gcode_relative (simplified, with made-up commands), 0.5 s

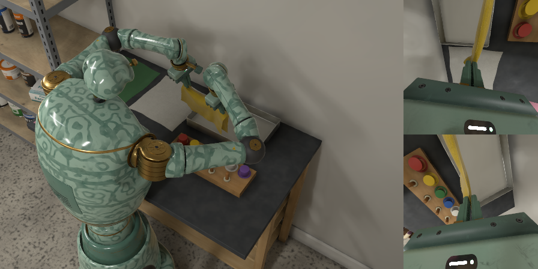R 496 -170 205, 24 -1 -97, 97 -8 24, 6. L 510 32 206, 24 -1 -97, -97 9 -24, 2. Base. Camera -454 -910 1413, 49 44 -75, 67 -74 0

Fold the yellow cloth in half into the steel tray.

T1 G91 G1 X71.4 Y-26.8 Z-2.2 A-0.7 B-7.6 C4.5 S5.1
T2 G91 G1 X55.9 Y-27.8 Z-1.8 A-0.6 B-7.3 C4.2 S1.3
